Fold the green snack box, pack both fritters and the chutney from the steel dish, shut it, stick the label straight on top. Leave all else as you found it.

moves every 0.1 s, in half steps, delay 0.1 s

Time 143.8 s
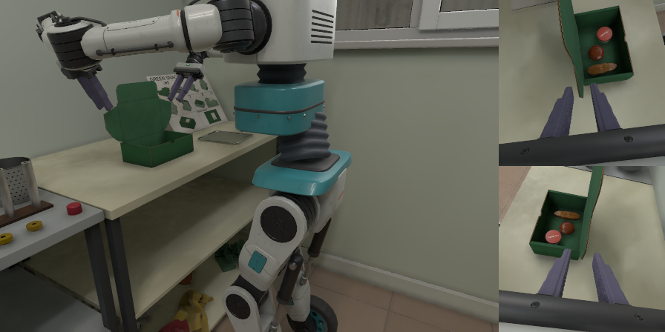C519 R422546583464571440413497549038e518501601 L383542513521588542587503450030e412497425

R491516487499500498492 L504520509
R485532474 L508540519499500498500
R483538471501502497500 L509546520
R485532474 L508540519499500498500
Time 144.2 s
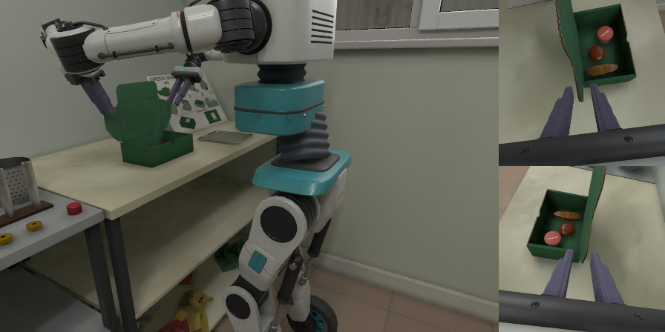C519 R420551580464572440413498549030e517503600 L384548516522588542587502450030e412499426

R490520482e492502496 L505524511
hold
hold
hold
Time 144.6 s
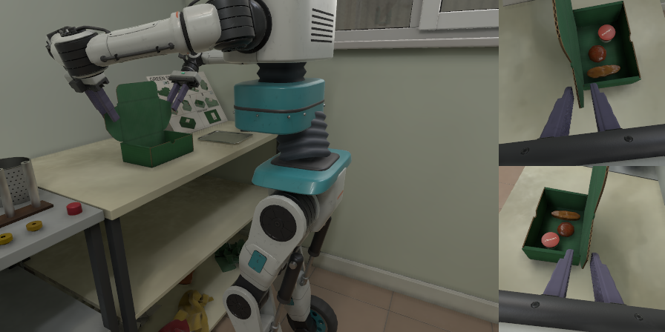C519 R418554577464572441413498550030e516504599 L385552518522588541587502450030e412501429

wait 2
R500500500500500500470 L500500500500500500470
hold
L500500500
hold
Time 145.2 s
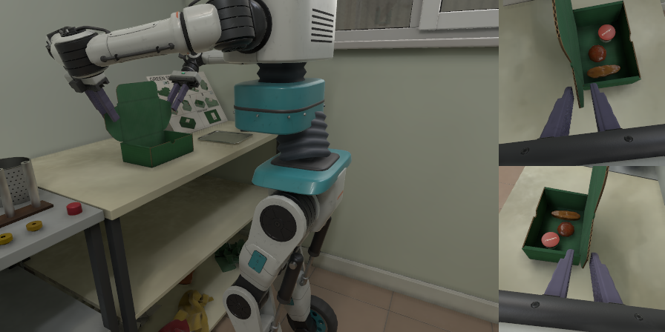C519 R418554577464572441413498550017e516504599 L385552518522588541587502450019e412501429

hold
hold
R503500498500508500500 L503500501500492500500
R508500494498522501500 L506500498500480500500
